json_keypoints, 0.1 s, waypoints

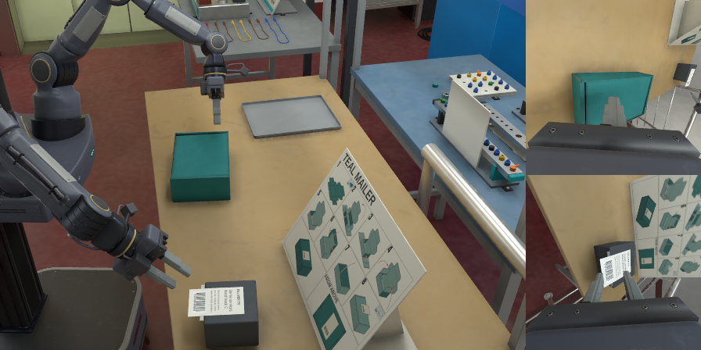R 530 -563 136, 69 5 -72, 72 6 69, 35. L 558 84 139, 5 -57 -82, 7 -82 57, 0. Base. Camera 720 -1426 977, -2 83 -56, 100 2 0
{"right": {"points": [446.9, -569.6, 222.3, 509.9, -564.8, 116.6, 549.8, -561.7, 155.0]}, "left": {"points": [552.5, 152.9, 237.2, 558.9, 76.3, 144.6, 557.6, 92.6, 133.1]}, "base": [0.0, 0.0, 0.000]}

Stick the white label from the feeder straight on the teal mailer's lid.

{"right": {"points": [451.8, -579.4, 212.2, 513.5, -575.4, 105.6, 553.8, -572.2, 143.5]}, "left": {"points": [553.3, 152.8, 237.0, 559.0, 76.3, 144.2, 557.7, 92.7, 132.8]}, "base": [-0.4, -0.3, -0.001]}
